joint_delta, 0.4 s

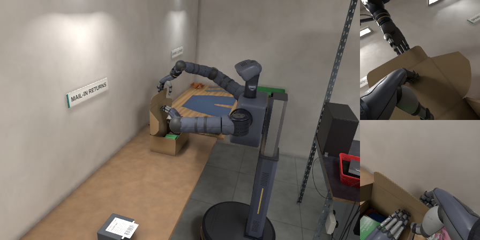R joints 111 25 -85 82 76 -86 58, 623 -83 1173, 0 0 -100, 100 -1 0, 52, tips 15 14 124, 21 81 126, 4 81 125, -13 81 122, -27 82 110. L joints 84 12 -114 99 -28 -80 117, 615 -89 1005, 86 -27 -43, -41 13 -90, 95, tips 15 8 124, 21 -102 125, 4 -102 125, -12 -101 121, -28 -101 104. Torso joints 665. Base. Camera -47 1505 1742, 30 -86 -41, -94 -34 3

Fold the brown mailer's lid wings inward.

R500522505562501484537497t500500500i499496500m500497500r501498500l500500500 L501501501497503506501500t500500500i500500500m500500500r500499500l500500501
